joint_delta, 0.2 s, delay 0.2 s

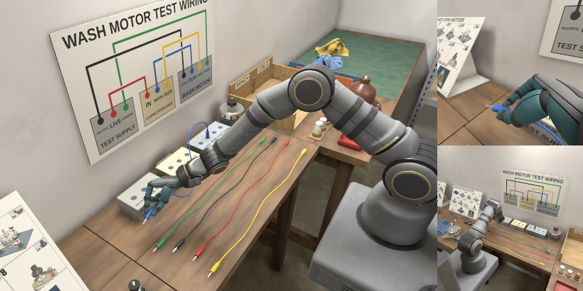R joints 1 55 15 91 -65 -30 75, 588 245 98, 0 66 -75, 96 22 20, 2, tips 14 27 105, 14 47 106, 6 37 57. Torso joints 596. Base. Camera 109 621 742, 46 -66 -60, -83 -56 0

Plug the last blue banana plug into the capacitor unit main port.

R506470485515452491480498t500505499i500495499m500500500 B500500500
